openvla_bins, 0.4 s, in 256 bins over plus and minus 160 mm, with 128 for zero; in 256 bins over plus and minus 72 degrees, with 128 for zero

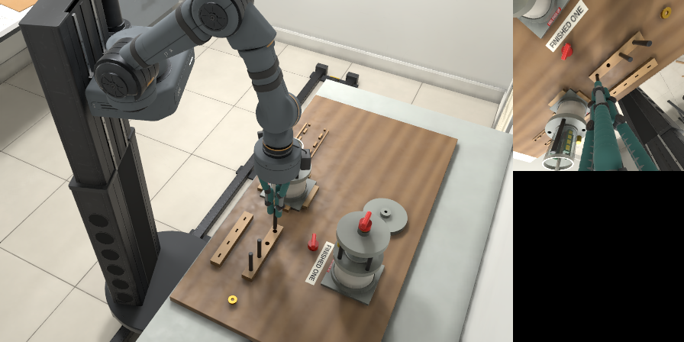R 46 90 1240, 1 70 72, -47 64 -61, 8. Base. Camera 1070, 0 -70 -72

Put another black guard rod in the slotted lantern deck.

125 66 128 129 118 117 0 128 128 128
